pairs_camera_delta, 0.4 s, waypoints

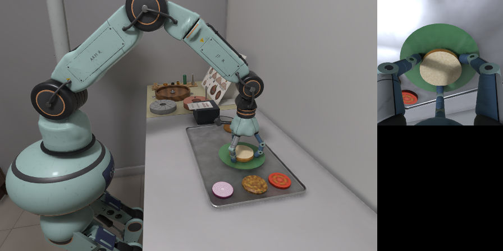R 192 96 754, 4 88 48, 70 -36 61, 85, tips 0 -51 147, 44 25 147, -44 25 147. Base. Camera 1325, -4 -88 -47

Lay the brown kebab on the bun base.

position x=+0 y=-2 z=-1 grip=+10 thumb thumb_x=+0 thumb_y=-5 thumb_z=+0 index index_x=+4 index_y=+3 index_z=+0 middle middle_x=-5 middle_y=+3 middle_z=+0 | base forward=+0 left=+0 turn_left=+0.0
